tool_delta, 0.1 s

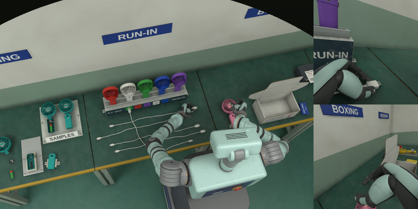R 488 1639 751, -41 62 67, 85 1 52, 14, tips 13 21 105, 13 58 105, 6 37 62. L 280 1881 812, 80 58 19, 23 -1 -97, 4, tips 13 -27 104, 14 -52 106, 5 -37 56. Base. Camera 1894, 2 91 41, 100 -2 0

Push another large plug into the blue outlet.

R500500500500500500501t500500500i500500500m500500499 L511503484504500497496t500492498i500510497m500500498 B500500500
